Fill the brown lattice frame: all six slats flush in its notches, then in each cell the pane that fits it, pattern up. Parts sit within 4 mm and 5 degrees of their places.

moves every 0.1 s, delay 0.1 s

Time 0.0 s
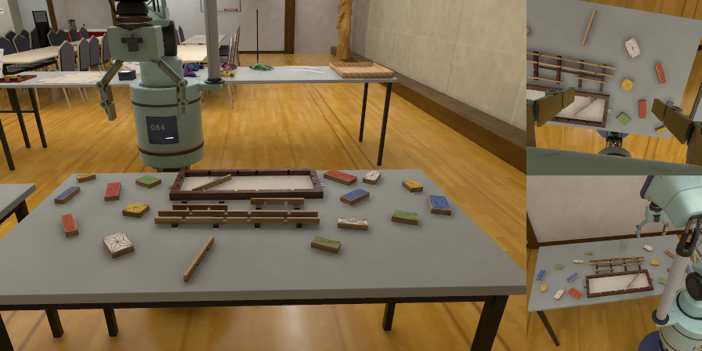C523 R418569509500600500400500497176e407387575

hold
B500498503
B500494512
B500488523
B500482535
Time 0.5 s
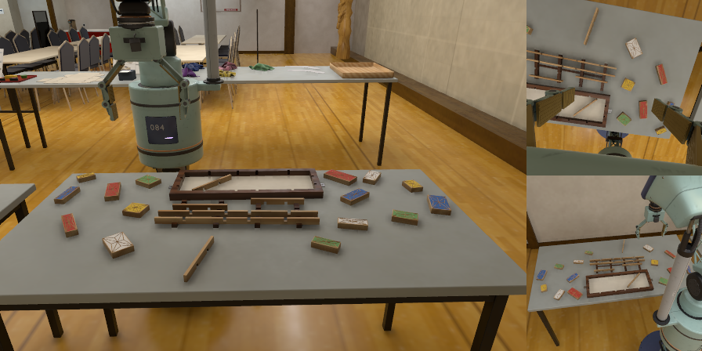C523 R421569510500600500400500494176e408387575

B499476545
B498471555
B497467563
B495463569
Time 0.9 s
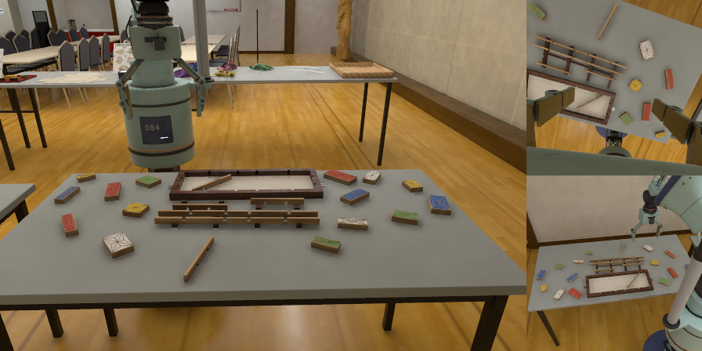C523 R434569516499600500402499478176e410387579

B492461573
B489459576
B487459577
B485461577
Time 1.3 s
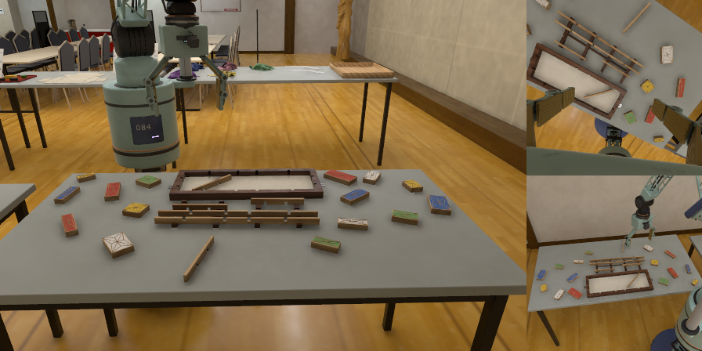C523 R446569530499600500409499459176e411387585

B483464574
B483467570
B483470564
B483475556
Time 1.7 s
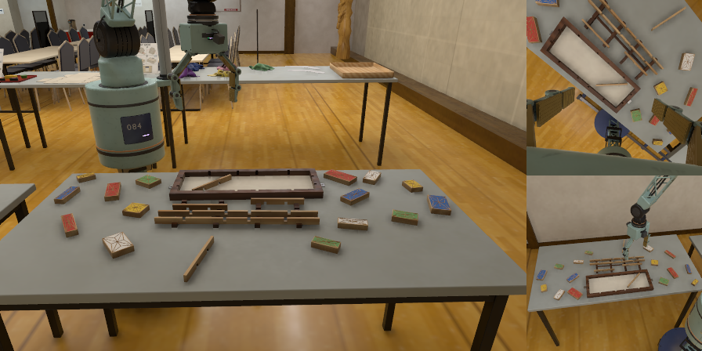C523 R457569553499600499421499438176e409387600

B485481546
B488486537
B492490526
B495494514
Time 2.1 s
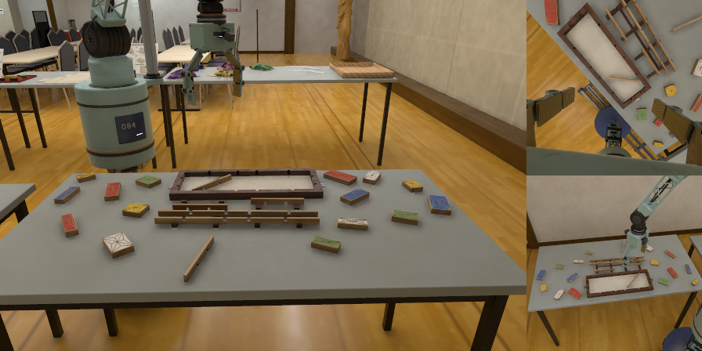C523 R460569566500600499429499430176e407387606

hold
hold
hold
hold
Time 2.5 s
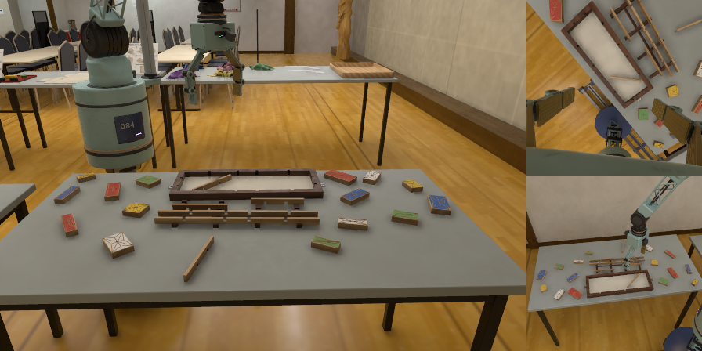C523 R460569568500600500430500429176e406387608

hold
hold
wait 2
R499501498500507500460
R498503495500515500460
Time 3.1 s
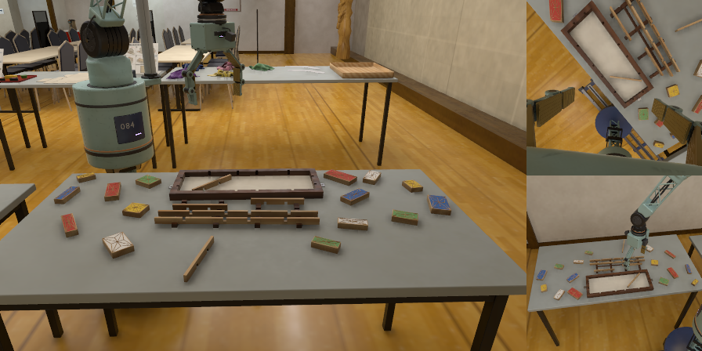C523 R460569568500600500429500430176e406387608

R497505492500523500460
R496506490500529500460
R496506490500531500460
R496506490500531500460
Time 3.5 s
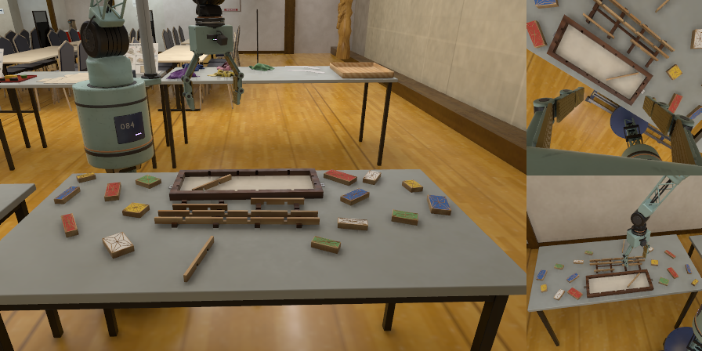C523 R458571564500600500406500467129e407388604

R496506490500531500460
R496506490499530500460
R496506490499530500460
R496505490499531500460
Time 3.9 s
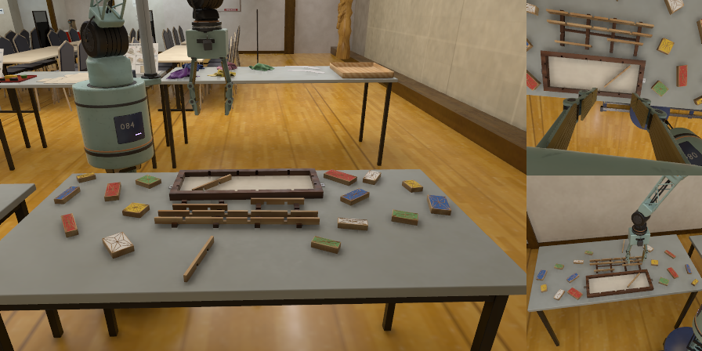C523 R456574559500600500401500514071e407390600

R496505489500531500460
R496506490500530500465
R496506491500527501500
R497504493499523501500
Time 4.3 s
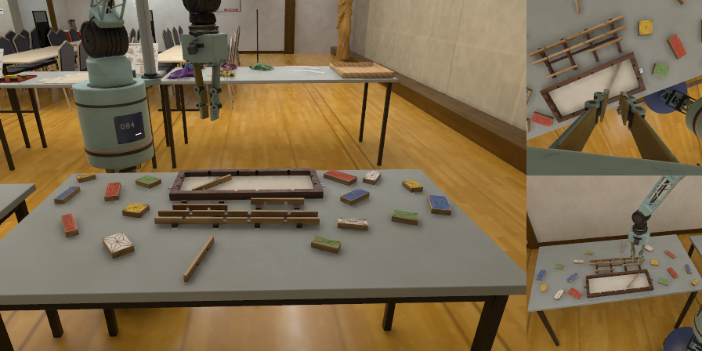C523 R455576555500600501415500552022e407391597

R498503495499516500500
R499502497499509500500
R499501499500504500500
R500500500
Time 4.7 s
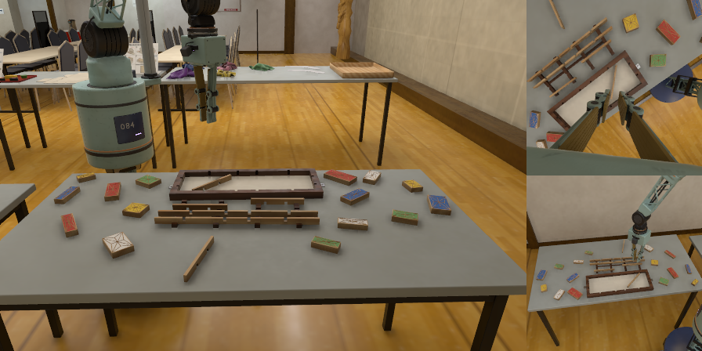C523 R454577553500600500428500569022e408392595

hold
hold
hold
R500503500
R500508500e500507501
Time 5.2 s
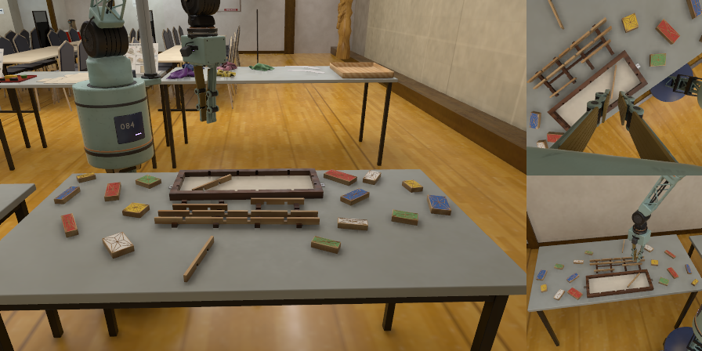C523 R454578553500600500428500569022e408393595

R500513500e499513502
R500517500e499518502
R500521500e500520500
R500527500e503524498
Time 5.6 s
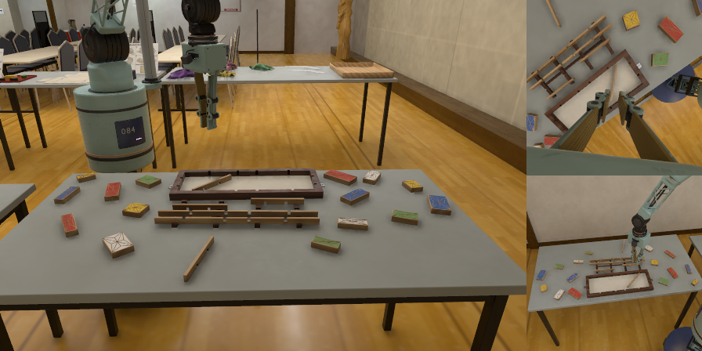C523 R454585553500600500428500569022e408400595

R500526500e502523498
R500522500e500521500
R500521500e500520501
R500520500e499520501
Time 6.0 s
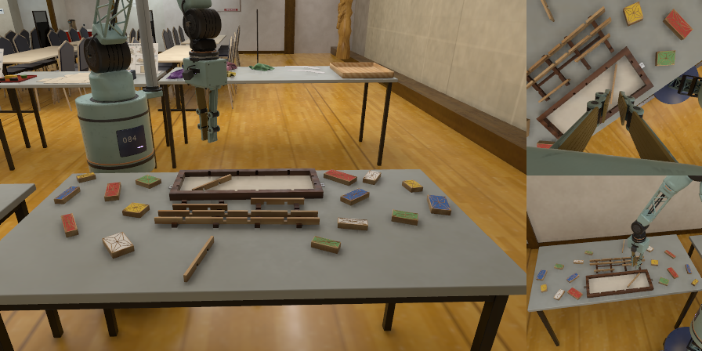C523 R454596553500600500428500569022e409410594

R500520500e499520501
R500520500e500520501
R500522499e500521500
R500522500e500521500
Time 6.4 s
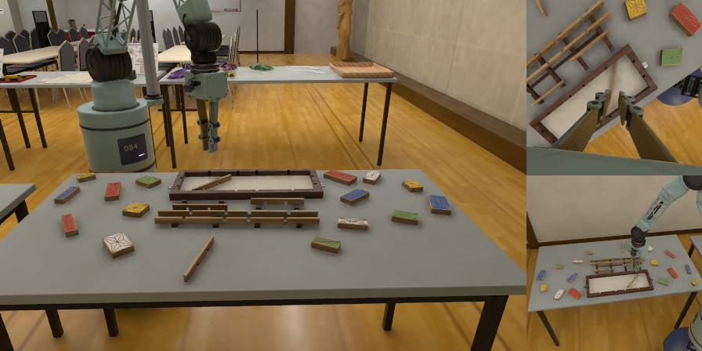C523 R454604553500600500428500569022e409417594

R500521500e500520501
R500520500e500520501
R500520500e499520501
R500520500e499520501
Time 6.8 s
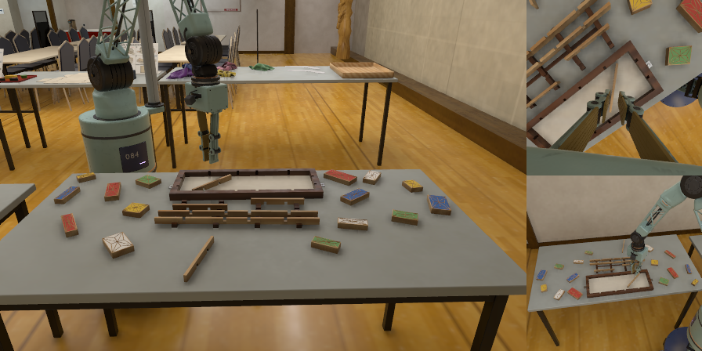C523 R454614553500600500428500569022e409429594

R500521500e500521501
R500521500e500521501
R500521500e500521501
R500520500e499520501
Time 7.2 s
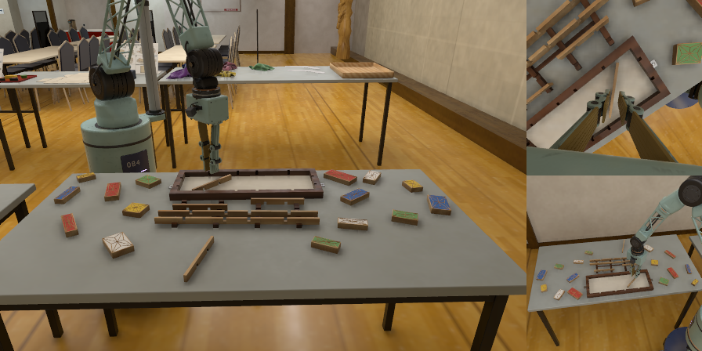C523 R454624553500600500428500569022e409438594

R500516500e497518503
R500510500e497513503
R500505500e498506502
Re500501500
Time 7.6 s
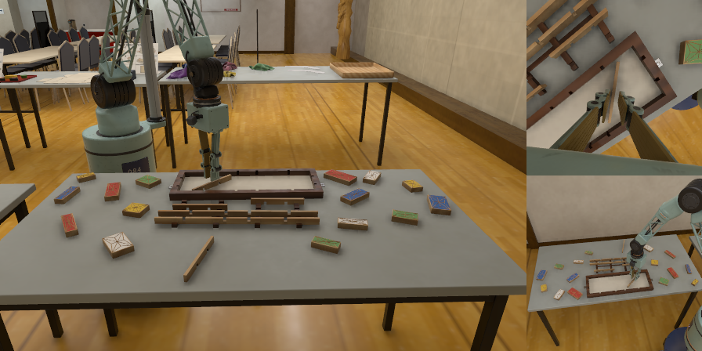C523 R454628553500600500428500569022e408444595

hold
hold
hold
hold
R500500500
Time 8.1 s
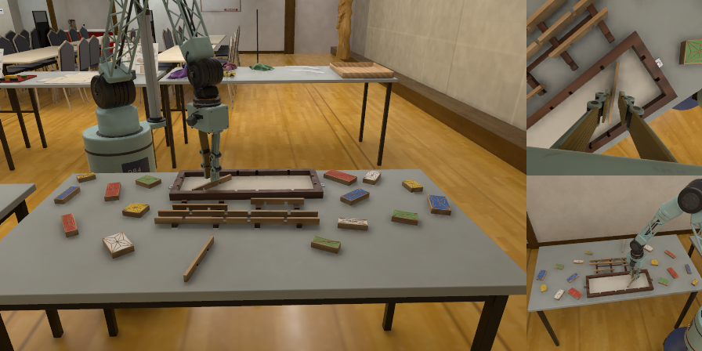C523 R454629553500600500428500569022e408444595

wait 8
R500505499
R501510498
R501513499499501500500
R500512500
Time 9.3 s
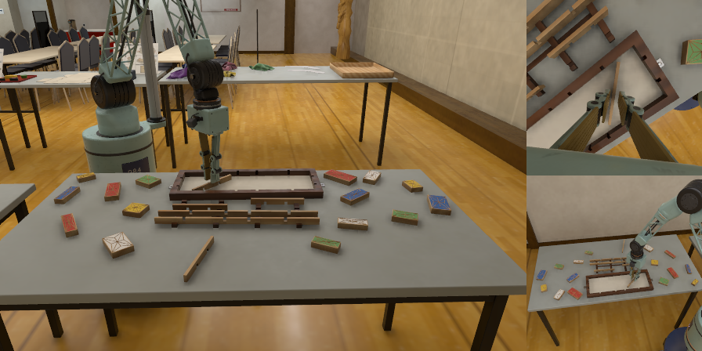C523 R454632553500600500428500569022e410446593

R500509500
R500505499
R500502500
hold
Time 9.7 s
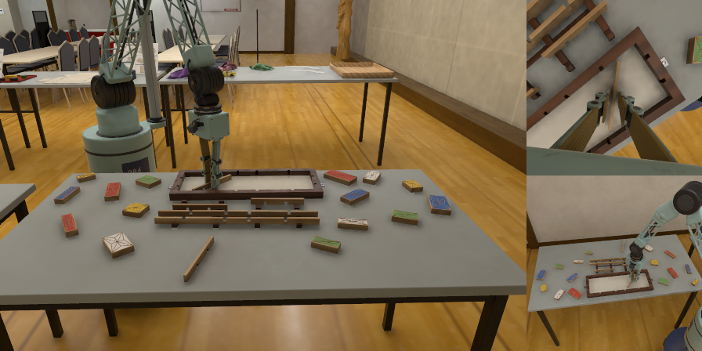C523 R454635553500600500429500570022e411447592

hold
R500499500500500500478
hold
hold
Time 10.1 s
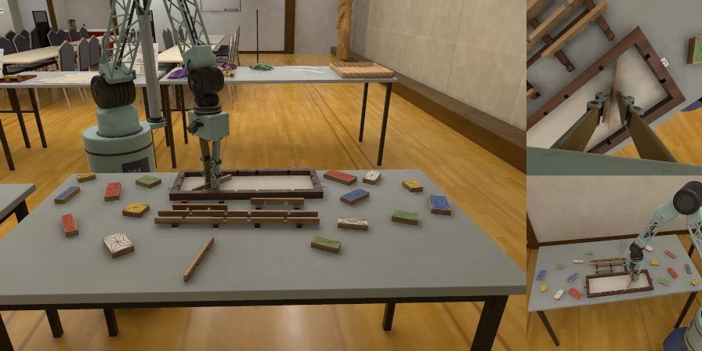C523 R454635553500600499429500570022e411447592

hold
hold
hold
hold
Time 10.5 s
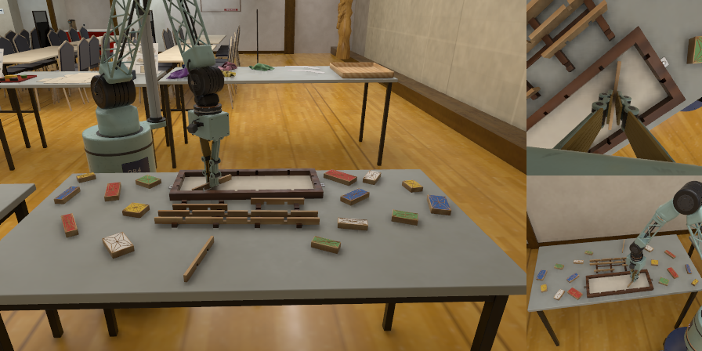C523 R454635553500600499429500570007e411447592

hold
R500495500
R500489500
R500481500
R500479500
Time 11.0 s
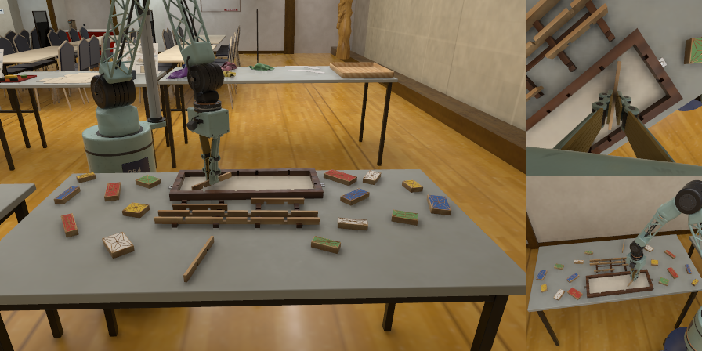C523 R454630553500600499429501570007e408445595

R500486501501506500500
R501497501501514500500
R501503500500521500500
R501502501500526500500
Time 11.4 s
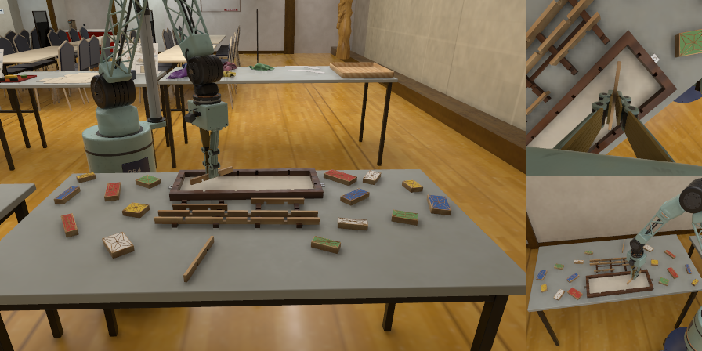C523 R454627553500600500443500582007e407443596

R501501502500528500500
R501502501500528500500
R501502501500525500500
R501501501500521500500
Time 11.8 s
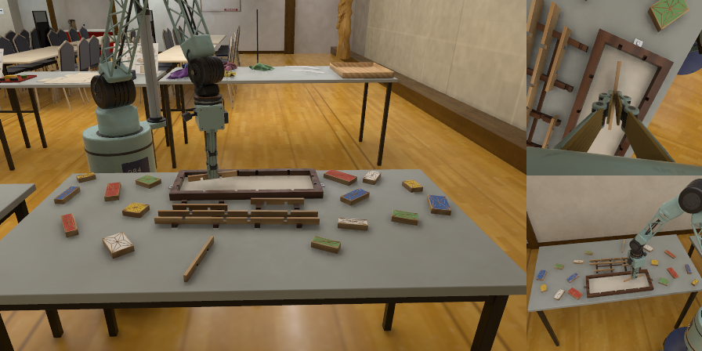C523 R455628554500600500482500598007e408443596

R501500501500515500500
R500502500500509500500
R500509500
R500515500500501500500
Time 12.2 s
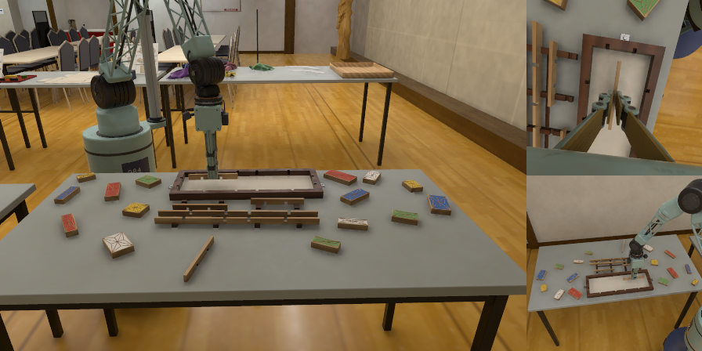C523 R455629554500600500497500600007e409444595

R500515500
R500511500
R500507500
R500504500500500499510
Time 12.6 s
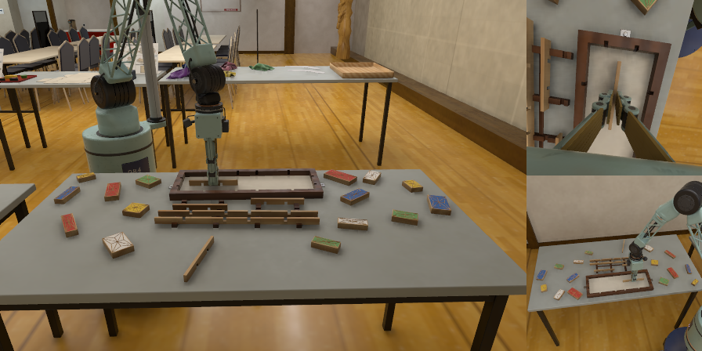C523 R455635554500600500498500600007e412447593

R500501500500500499509
hold
hold
hold
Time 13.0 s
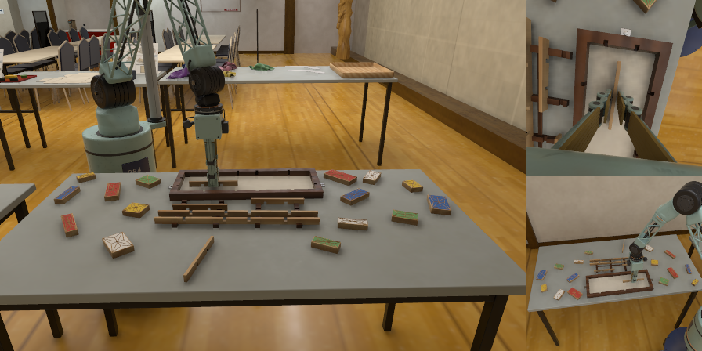C523 R455635554500600500498500600016e412447592

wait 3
R500496500
R500491500
R500486500
R501484498500500500506
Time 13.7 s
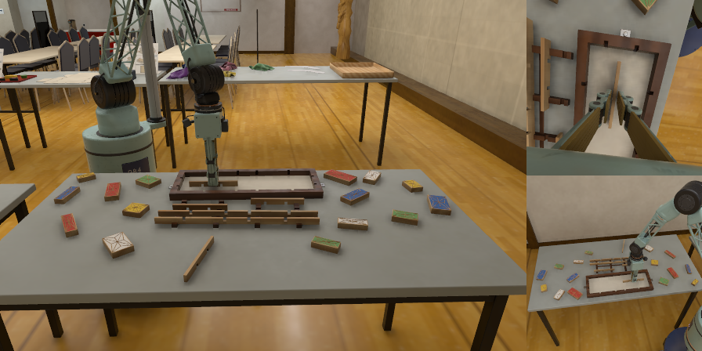C523 R455633554501600500498500600016e410446593

R505486490
R510491479500501501500
R515495467
R518496459500501500500
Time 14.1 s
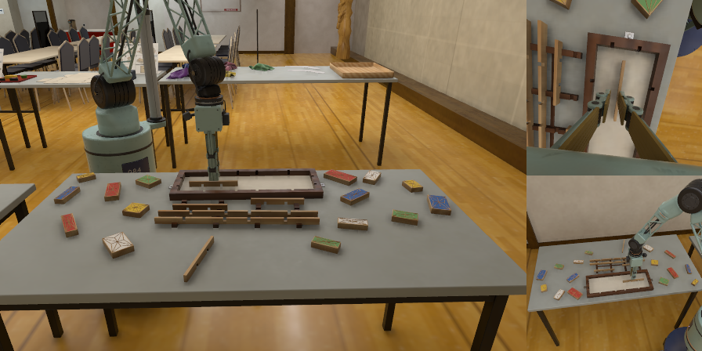C523 R458627547500600500498500600022e409446592

R520498456
R520499456
R520501456499501500500
R520501456
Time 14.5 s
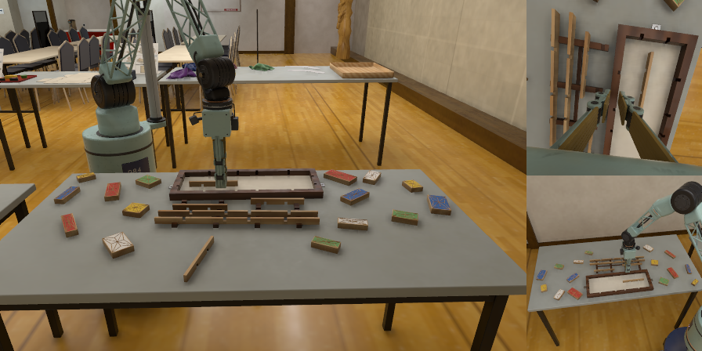C523 R467626528499600501499499600022e413454582

R520502456498501499500
R519502456498501499500
R518504461498501499500
R516507467
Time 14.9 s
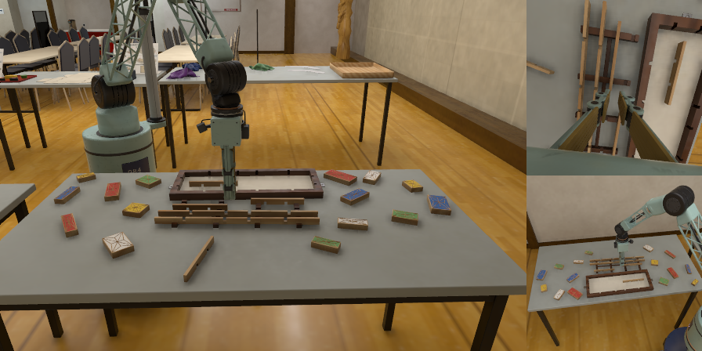C523 R474626512499600501501499600022e416461574

R511506477
R506505486
R503502494
R501501498
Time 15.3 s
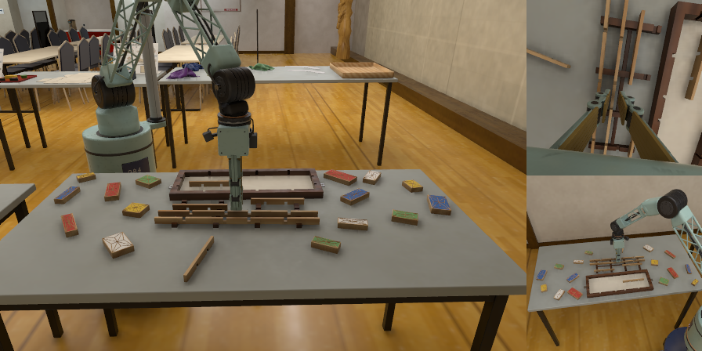C523 R479628500499600501501499600022e419468567

hold
hold
hold
hold
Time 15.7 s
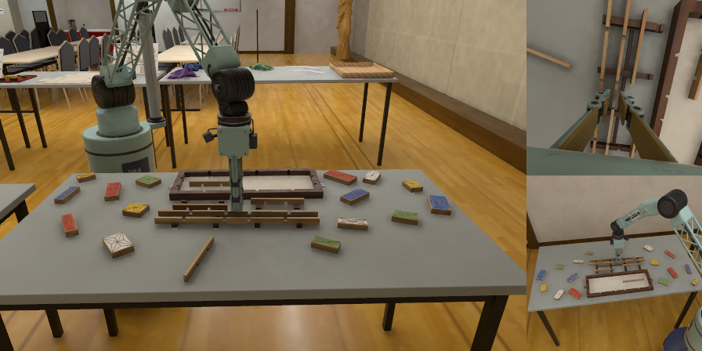C523 R479628500500600500501500600022e419468568

hold
R500505501
R501510502500501500500
R501513502
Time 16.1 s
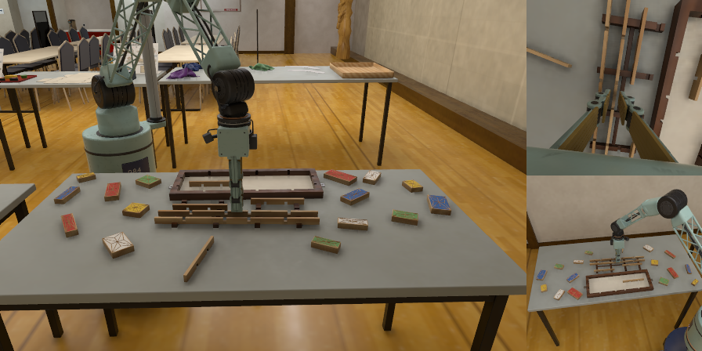C523 R480631501500600500502500600022e420469567

R500511501
R500509500
R500506499
hold
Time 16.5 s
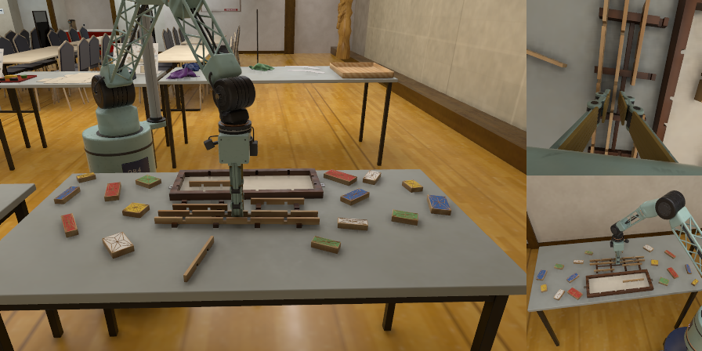C523 R480634501500600500502500600022e421470566

hold
R500500500500500500478
hold
hold
hold
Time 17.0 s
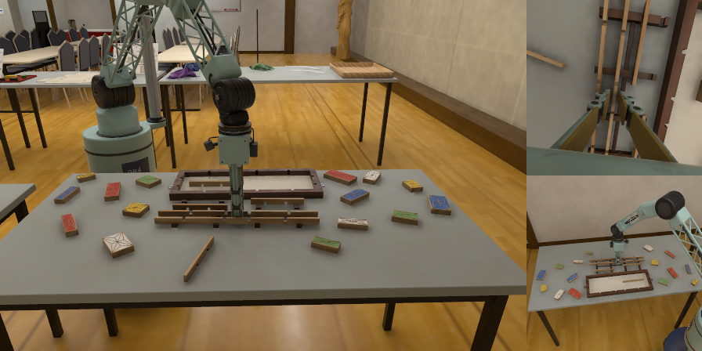C523 R480635501500600500502500600012e421471566

hold
hold
hold
hold
R500494500
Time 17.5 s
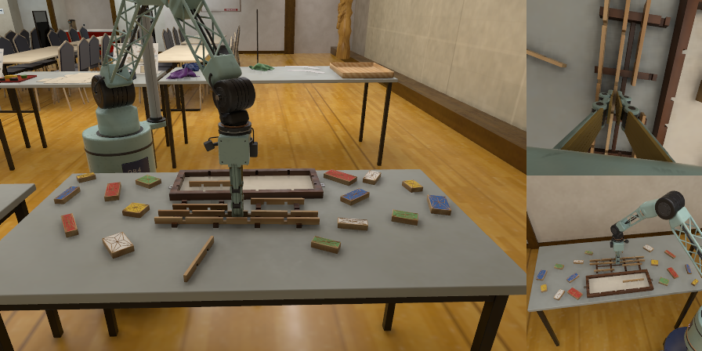C523 R480635501500600500502500600007e421471566

R500488500
R500481501
R500479502
R501482511499499500500
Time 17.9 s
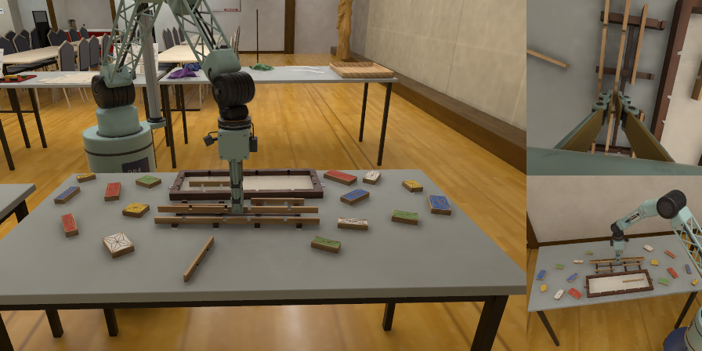C523 R480629501500600500502500600007e419467569

R502489521
R503495534498499500500
R504497542497499501500
R505498546497499501500
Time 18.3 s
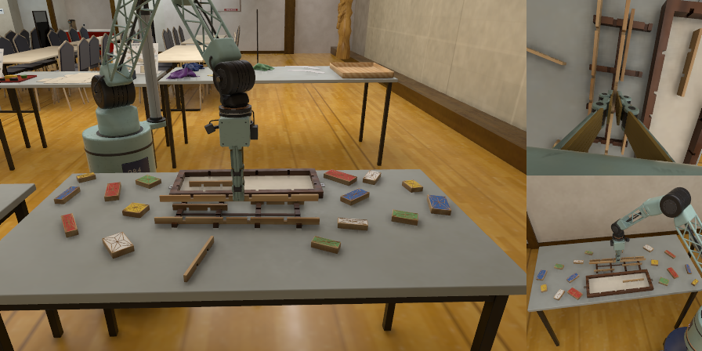C523 R481625512501600497501503600007e419459579

R505501546498499501500
R505503546499499501500
R505503544498499500500
R504505539498499500500
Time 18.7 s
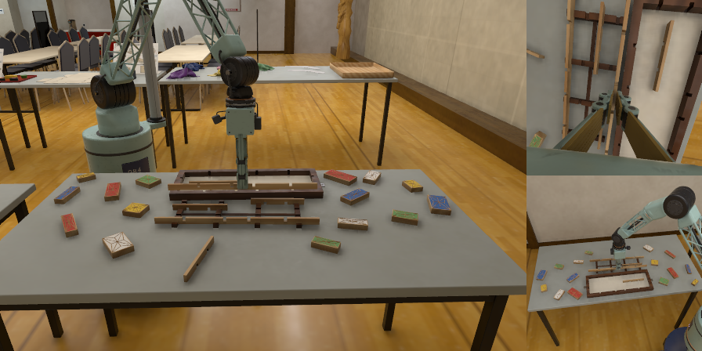C523 R483625532500600491499509600007e421453592

R503507534499499500500
R502508524
R501506514501500500500
R501503506
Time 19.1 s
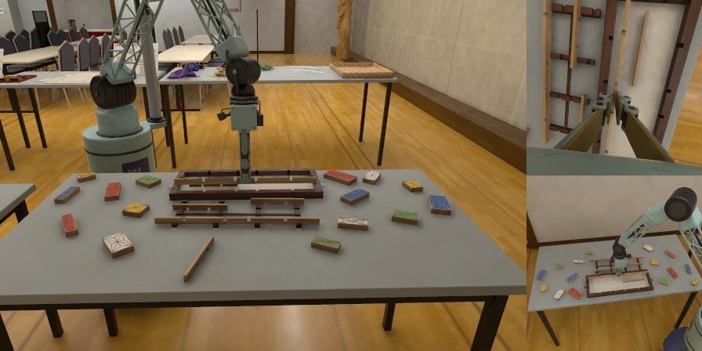C523 R484628545500599488498512599007e423452598

hold
hold
hold
hold
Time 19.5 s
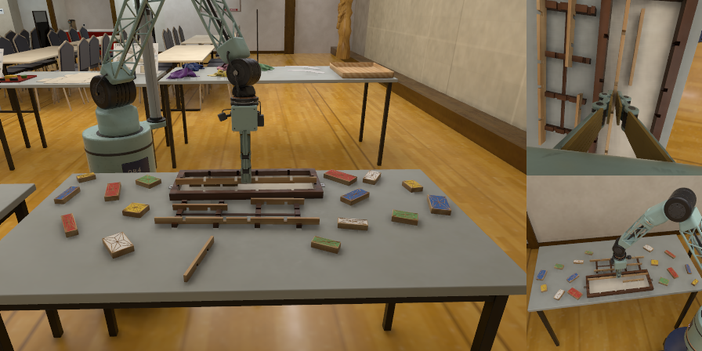C523 R484628546500599489498511599007e424452598

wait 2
R500501500
R500504500500499500500
R500506500
R502505499
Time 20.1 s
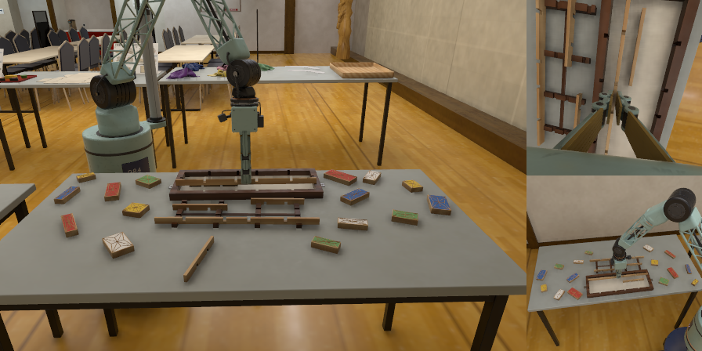C523 R484630546500599489497511599007e424452598

R504502499
R504502501
R502502504
R501503505
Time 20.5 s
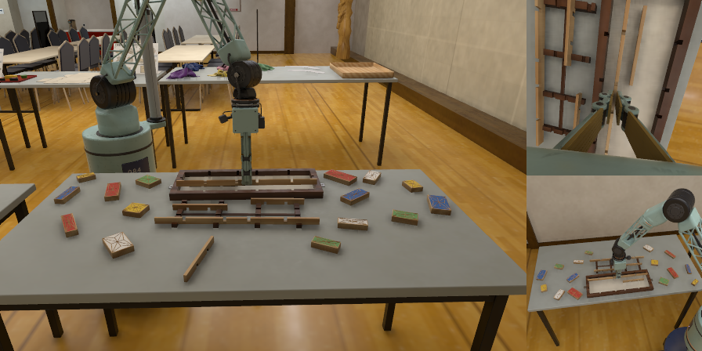C523 R485630546500599489498511599007e425453597

R501504502502499500500
R501503500506500500500
R500505499507500501500
R500506498505500501500
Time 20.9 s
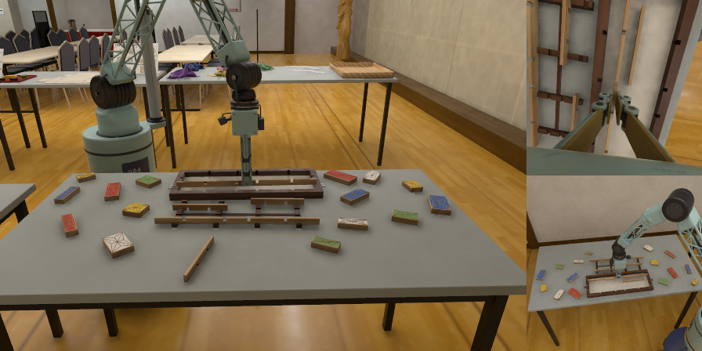C523 R485632546500600497497503600007e425455594

R500505498503500500500
R500506499
R500505500
R500504499500500500500
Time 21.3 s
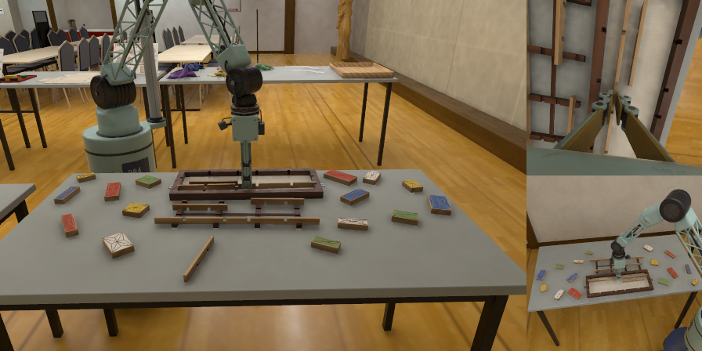C523 R485634546500600499497501600007e426457591

R501505499
hold
hold
R500500500500500500500
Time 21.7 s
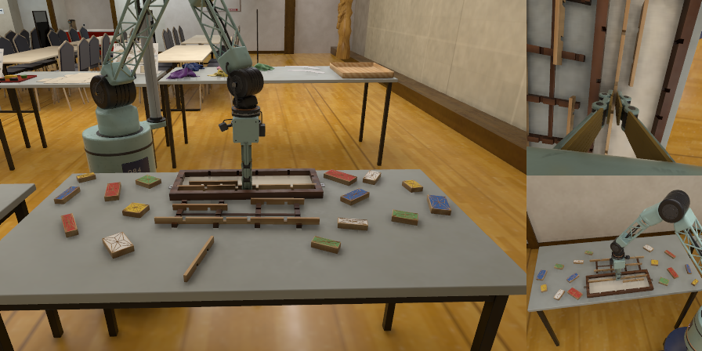C523 R485635546499600500497500600007e427458590

hold
hold
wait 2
R500500500500500500510
R500500500500500500509
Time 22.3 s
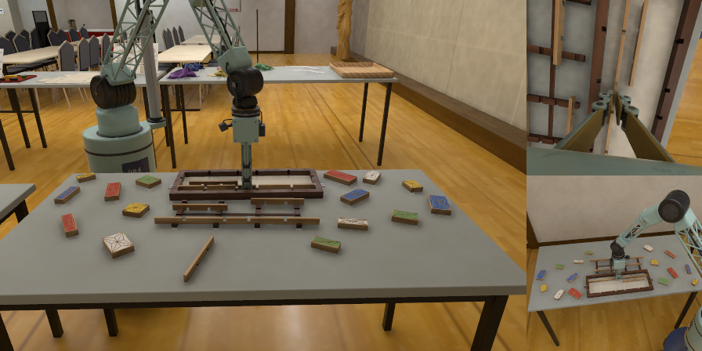C523 R485635546499600500497500600007e427458590

hold
hold
hold
hold
R500498500
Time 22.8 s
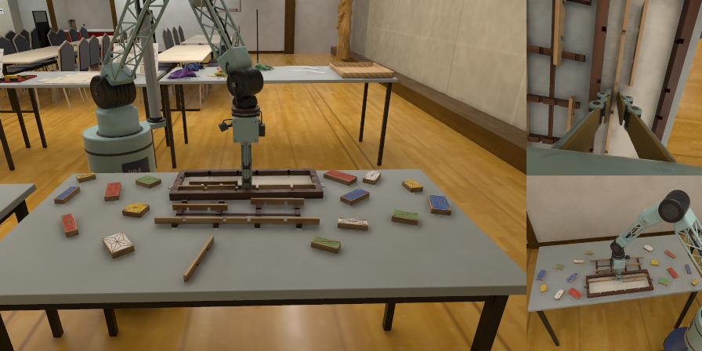C523 R485635546499600500497500600016e427458590

R500494499
R500489499499500499500
R499484500
R499483495500500500506
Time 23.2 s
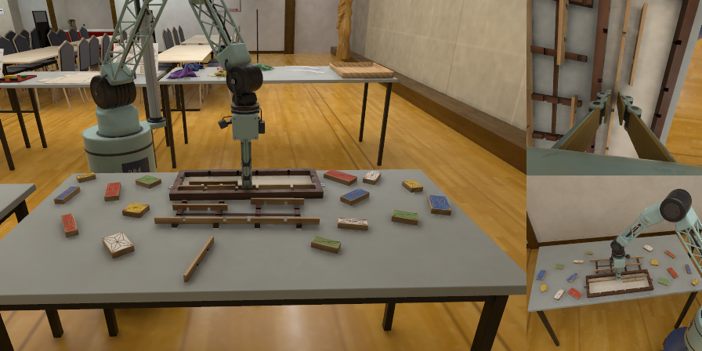C523 R485630546500600499497501600016e424455592

R499488484
R498493471
R496495461500501500500
R495497455
